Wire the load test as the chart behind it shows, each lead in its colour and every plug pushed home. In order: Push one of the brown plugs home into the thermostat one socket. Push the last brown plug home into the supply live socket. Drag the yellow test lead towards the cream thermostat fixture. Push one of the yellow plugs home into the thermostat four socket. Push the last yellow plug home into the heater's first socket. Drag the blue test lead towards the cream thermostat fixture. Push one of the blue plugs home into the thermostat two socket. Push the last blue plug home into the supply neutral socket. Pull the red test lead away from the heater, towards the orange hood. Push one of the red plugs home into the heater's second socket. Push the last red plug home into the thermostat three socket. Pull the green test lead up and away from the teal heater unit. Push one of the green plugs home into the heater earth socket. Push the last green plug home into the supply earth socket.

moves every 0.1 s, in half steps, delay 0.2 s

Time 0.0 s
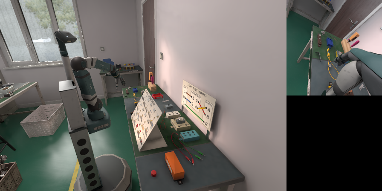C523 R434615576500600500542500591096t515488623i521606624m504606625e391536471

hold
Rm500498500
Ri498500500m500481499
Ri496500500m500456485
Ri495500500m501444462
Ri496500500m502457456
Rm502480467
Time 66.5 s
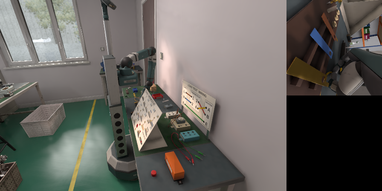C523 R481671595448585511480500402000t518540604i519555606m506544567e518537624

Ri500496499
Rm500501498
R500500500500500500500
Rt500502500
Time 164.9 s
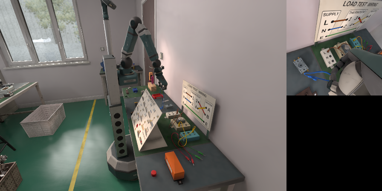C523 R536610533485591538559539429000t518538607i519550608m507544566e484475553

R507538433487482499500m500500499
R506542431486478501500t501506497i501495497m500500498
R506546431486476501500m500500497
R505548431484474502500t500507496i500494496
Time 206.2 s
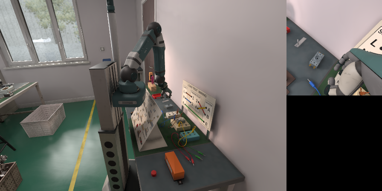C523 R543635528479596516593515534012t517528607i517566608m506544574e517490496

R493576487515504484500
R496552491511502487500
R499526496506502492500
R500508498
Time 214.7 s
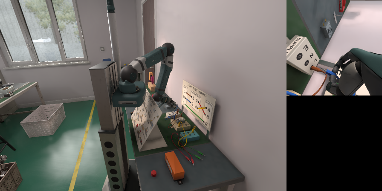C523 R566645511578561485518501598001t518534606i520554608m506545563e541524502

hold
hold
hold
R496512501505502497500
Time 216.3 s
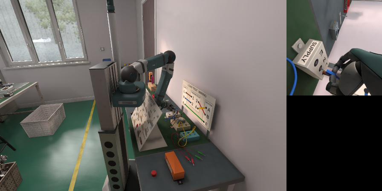C523 R565655511579559486519498598001t517534606i520554608m506545563e544537504

R498504500
R500504500
hold
hold
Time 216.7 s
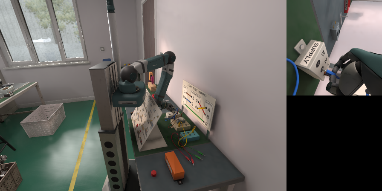C523 R565656511579559486519497598001t517534606i520554608m506545563e544538505

R496500499t502504498i501494497
R494500499t502505497i501493496
R492500502t502506496i501492495
R492500502500498500500t502506496i501490494
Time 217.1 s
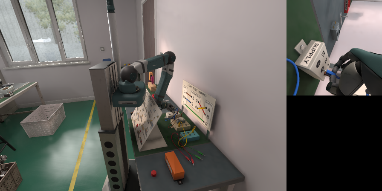C523 R565656511579559487519497598001t517534606i520554608m506545563e544538505

R490500500t502507496i501489493
R490502500
R494504501501502504500
R498506500503504512500i502490493
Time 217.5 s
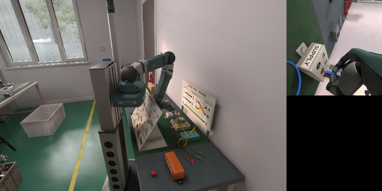C523 R563656511579559488517497598000t517534606i519554608m506545563e544538506

R500506500504508518500
R502506500505510519500
R502506500505510519500
R502506500504510518500i499488492
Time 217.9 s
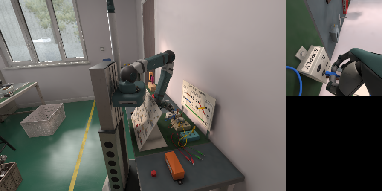C523 R563657511573567486522497598001t518534606i522555609m506545563e544536505

R502504500503506512500
hold
hold
hold
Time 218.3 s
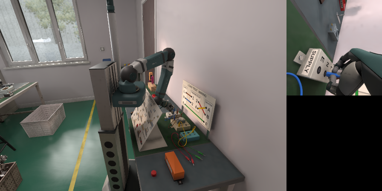C523 R562658511565574484527497596001t517534606i519555609m506545563e543532504

hold
R502506500t502509494i503487491
R502510500t503512493i504485489
R501514498
R501516498500502500500i504484489
R503516497i503485490
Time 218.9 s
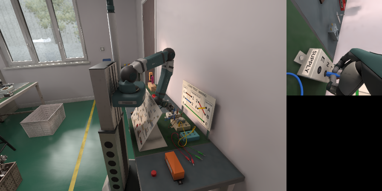C523 R562658511565574484527497596001t517534606i519555609m506545563e543532504

R505514497
R506516499t502512494
R504516501
R505516503
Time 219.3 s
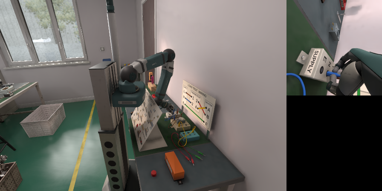C523 R562659511565574483528497596000t518535605i519556609m506545563e544534504

R503514503
hold
R502514501498500500500
R504514499
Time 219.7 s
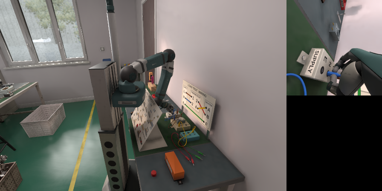C523 R562660511565574484528496596000t517535605i519556609m506545563e544534504

hold
hold
R502504501
R503496503
R503496503
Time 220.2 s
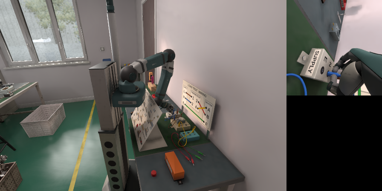C523 R562660511565574484528497596000t516535604i519556609m506545563e544534504

hold
R502498501
hold
Rt501510494i502488492
R502498501500500500500t500503498i500496498
Rt500499500i500501500
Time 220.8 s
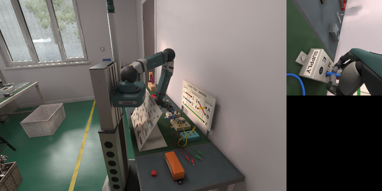C523 R562659511565574483528497596000t518535606i519555609m506545563e543533504

Rt500496500i500503500
R502500501t500494501i500505500
Rt499490501i499513499m500499505
Rt499491502i499510499m500499506
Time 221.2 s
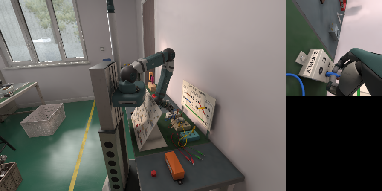C523 R562659511565574483528497596002t518533606i519556609m506545563e543533504

Rt500499500i499506499m500500506
Rm500500506
Rm500500506
Ri500499500m500499507
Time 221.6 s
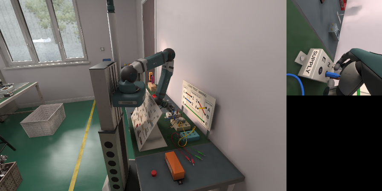C523 R562659511565574483528497596017t517524607i518567608m506544568e543533504

Rm500500506
hold
R500498502m499501503
R495486503499498502500
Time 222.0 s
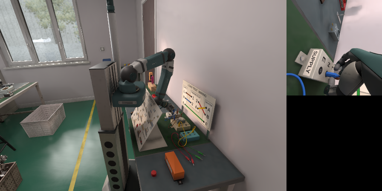C523 R562659511565574484528497596012t518528607i518566608m507543575e543533504

R487468507495496505500
R481452508494494508500m500500499
R479440507490494511500m500500498
R484426504485492514500
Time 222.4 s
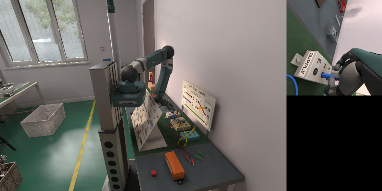C523 R561654512563576483526500597012t518528606i518566608m506544577e541528504

R489416498479490515500
R492416483467484518500
R493424463457478520500
R492450430448468522500
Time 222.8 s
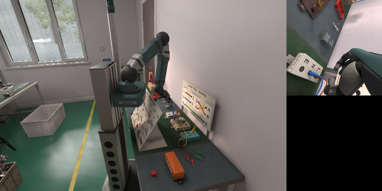C523 R557638512557579477518515597012t518528606i518566608m506544575e531505500

R489476402440458526500
R490492387442452532500
R491498381449450538500
R489504373458450549500
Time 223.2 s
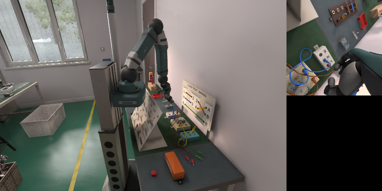C523 R554629496552576461488552585012t518528606i518566608m506544575e519487486

R488512369468450557500
R490518369483454561500
R489524375498460562500
R486530388512466559500
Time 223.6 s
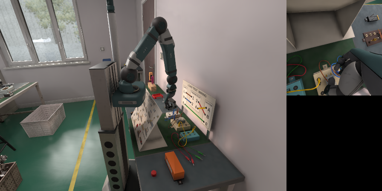C523 R551630470539581457440558555012t518528606i518566608m506544575e523486474

R486540407521472555500
R491558436523480544500
R496574466520484534500
R499580488514488524500
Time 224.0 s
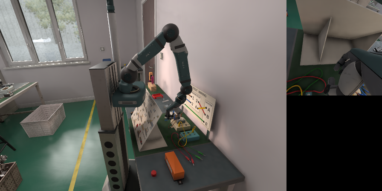C523 R547638446511596474411521541012t518528606i518566608m506544575e537497456

R500574500508492515500
R500560502506494509500
R500544502504494507500
R500524502
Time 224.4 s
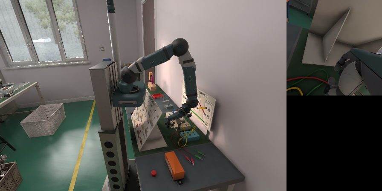C523 R546652444498599483406504535012t518528606i518566608m506544575e549515449

hold
hold
R500500498500500500500
hold
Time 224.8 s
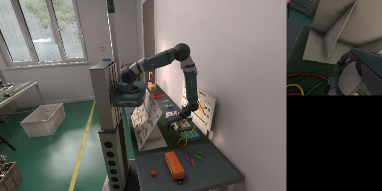C523 R546658444495599485405500533012t518528606i518566608m506544575e552522449

R500502498t500502500
R496512493500502500500t500504498i500496498m500500498
R492526485500506500500t500503500i500497500m500500499
R489538480500508500500t500505498i501495498m500500498
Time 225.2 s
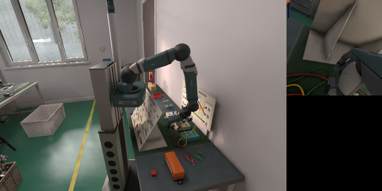C523 R546658444495599485406500533012t518528607i518566608m506544575e552522449

R488544476500510500500t500499501i500500501m500500501
R491542479500508500500t500503499i501495498m500500499
R493534487500504498500t500498501i500501501m500500501
R497528495500502498500
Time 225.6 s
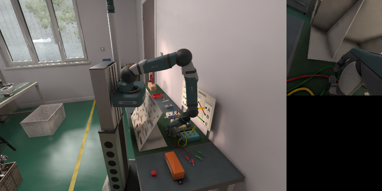C523 R544667440493599486408499539006t518532606i518563607m506544573e554529444

R498522500i499503501
R500512500
hold
hold
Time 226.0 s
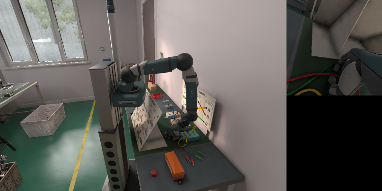C523 R543672438494599486408500540007t518531605i518563607m506544574e555534442

hold
Rt500504501i500496501
hold
hold
Rt500503500i501495500
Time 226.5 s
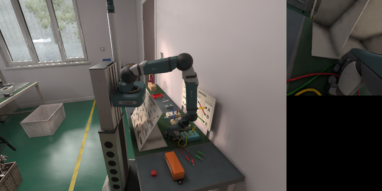C523 R543672438494599486408500540007t518531606i518563607m506544574e555534442

Rt500503500i501495500
hold
Rt499497500i500495500
hold
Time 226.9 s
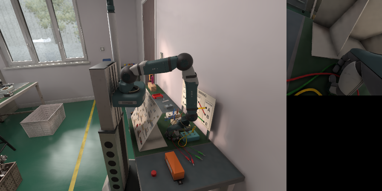C523 R543672438494599486409500540002t518534606i519558608m506544574e555534442

Ri500496500
Rt500498501i500496501
Ri500496500
Ri500496500
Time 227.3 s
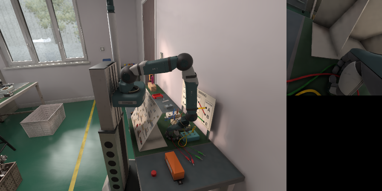C523 R543672438494599486409500540001t518533605i519555607m506543574e555534442

Ri501496500
Ri501496500
Rt500499501i500500501
Rt500502500i500499499
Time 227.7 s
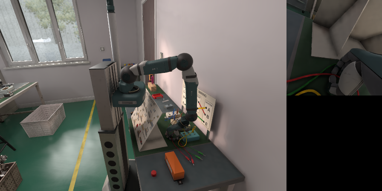C523 R543672438494599486409500540000t518533605i519551607m506543574e555534442

Rt500505499i500497498m500500497
Rt501506498i501495497
Rm500500497
Rt500505499i501495498m500500497
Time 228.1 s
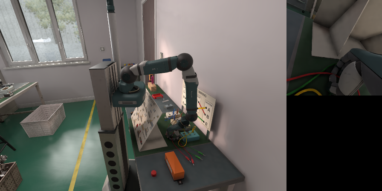C523 R543672438494599486408500540000t518535605i520549607m506544573e555534442

Ri500495498m500500497
Rt500505499m500500497
Ri500495497m500500497
Rm500500497
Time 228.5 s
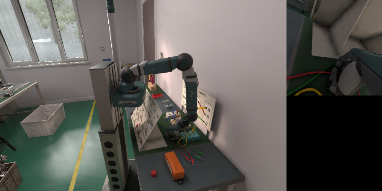C523 R543672438494599486408500540000t518536605i520548607m506544569e555535442

Rm500500497
Rm500500497
hold
Rm500501498
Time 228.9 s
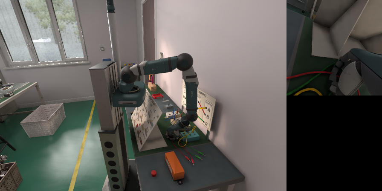C523 R543672438494599486408500540000t518536605i520548606m506544565e555535442

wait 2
R500488500
R502472500
R503458497t500505498
R505448497500502500500t499504499i500496498
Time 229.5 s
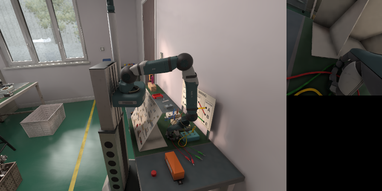C523 R543671438494599486408500540000t519536605i520548607m506545563e555534442

R509436494t500502500i500497499m500500501
R511424493t499502500m500500502
R513418493500502502500t500503499i501496498m500500503
R513416493t500504499i501496497
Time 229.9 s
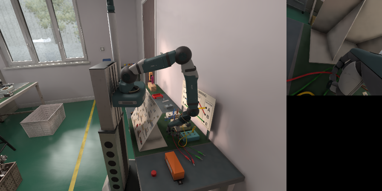C523 R545660438494599486409501541000t518536606i520548607m506545563e552524442

R513414495t500505498i500495496m501500500
R513414495m500500498
R513416493500502500500t500506497i498495496
R513416493
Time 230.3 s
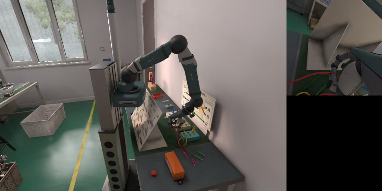C523 R547642436494599486409500542000t518536606i523548608m506545566e544509443

R513416493m500500499
R513422495500502502500
R509438496
R508458498
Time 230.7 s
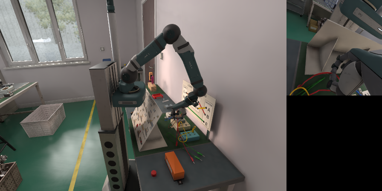C523 R550623435494599486410501543000t518537606i521548607m506545563e535497444

R504480499
R502494500
hold
hold
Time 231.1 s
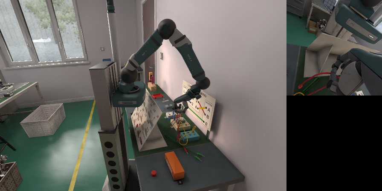C523 R551614434493599486410500543000t518537606i521548607m506545563e530492445

hold
hold
hold
hold
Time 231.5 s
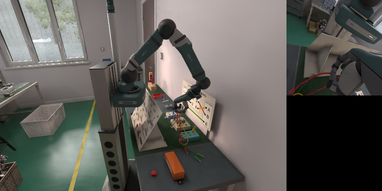C523 R551613434493599486410500543000t518537606i521548607m506545563e530492445

hold
hold
hold
hold
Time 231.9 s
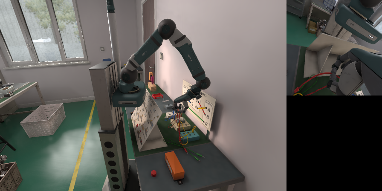C523 R551614434493599486410500543000t518537606i521548607m506545563e530492445

hold
R500490500
R500480500
R500472498
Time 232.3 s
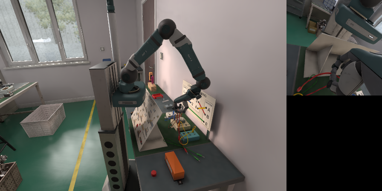C523 R551614434493599486410500543000t518537606i521548607m506545563e530492445

R498466499
R500458498500502500500t500504499i499496498
R499448496t500502499i499497498m500500501
R499438496500502500500m500500502
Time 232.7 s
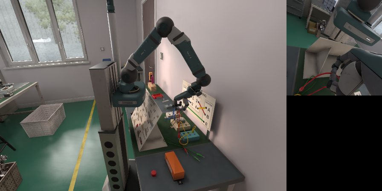C523 R551608434493599486410500543000t518537606i521548607m506545563e527489446

R499432494m500500503
R501428494500502500500t500503499
R503426493t500504499
R503424493500502502500i501496497m500500499
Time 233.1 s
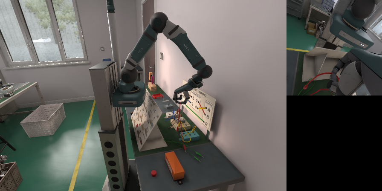C523 R551595433493599486410500544000t518537606i520548607m506545565e519483447

R502424491500504502500t500505498i501495497
R504430491m500500498
R504438493t501506498i501494496
R505446495500502500500
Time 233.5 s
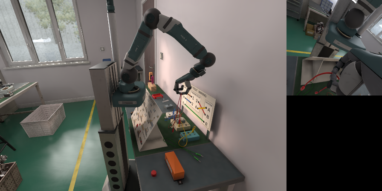C523 R552579431493599487411500546000t518537606i520548607m506545565e511478449

R503456495m500501499
R501468496500502502500
R501478498
R502488500
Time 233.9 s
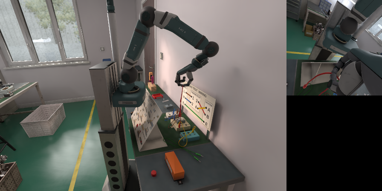C523 R552567429493599487412500547000t518538606i520548607m506545564e506476449

Rt500504498
R500500500t500502499i501496498
Ri500497498m500499502
Ri500497498
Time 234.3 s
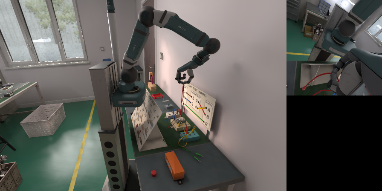C523 R552564429492599487412499548000t518538606i520548607m506545563e506476449

Rm500499503
hold
hold
Rm500500501
